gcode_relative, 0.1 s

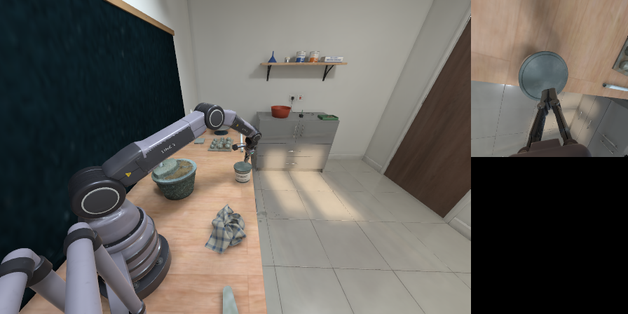R 621 94 141, 15 34 -93, 17 91 37, 0. Camera 42 -434 593, 60 64 -48, 73 -68 0

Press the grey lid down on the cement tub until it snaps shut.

G91 G1 X-0.4 Y3.9 Z-3.1 A-3.9 B1.9 C0.1 S0.0
